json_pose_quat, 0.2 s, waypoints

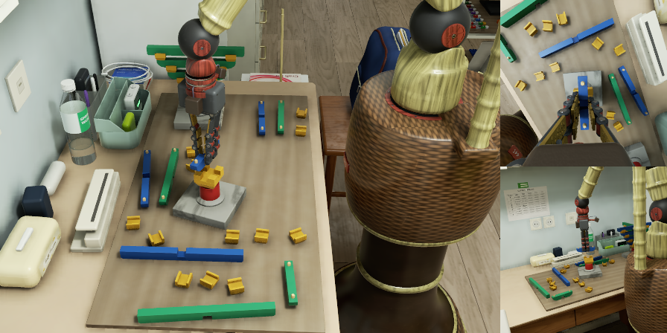R 559 105 189, 0 0 -100, 90 -43 0, 17. Camera 493 1158 955, -3 -79 -61, -100 4 0
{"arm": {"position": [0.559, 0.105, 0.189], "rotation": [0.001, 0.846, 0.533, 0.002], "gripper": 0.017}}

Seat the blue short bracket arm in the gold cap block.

{"arm": {"position": [0.553, 0.094, 0.178], "rotation": [0.001, 0.838, 0.545, 0.002], "gripper": 0.000}}
